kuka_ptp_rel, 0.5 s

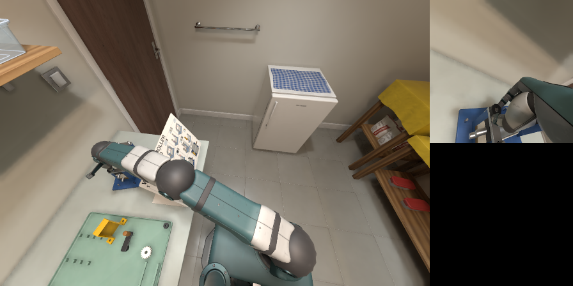R joints -77 64 48 31 8, 218 764 159, -8 3 -100, 33 94 0, 7, tips 14 32 123, 15 62 124, 7 45 63. Torso joints 660. Base. Camera 13 189 803, 59 13 -80, 21 -98 0

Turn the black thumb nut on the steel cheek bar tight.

PTP_REL {A1 0.09, A2 0.04, A3 0.00, A4 -0.03, A5 -0.06}
GRIP(0.0)
SET_thumb({thumb_x -4.9, thumb_y -16.2, thumb_z 7.2})
SET_index({index_x -3.1, index_y 15.2, index_z 7.2})
